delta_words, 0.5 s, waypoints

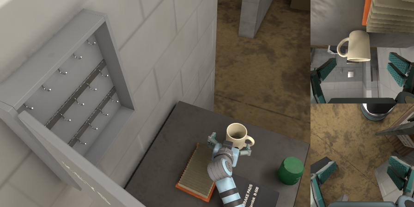R 679 946 761, 0 100 0, -96 0 -28, 120. L 159 966 562, 31 57 76, -92 0 38, 120. Camera 1951, -11 77 63, 99 14 0

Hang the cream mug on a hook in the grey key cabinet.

R down 1 L right 25 down 20 away 31 tipaway 1 close 18
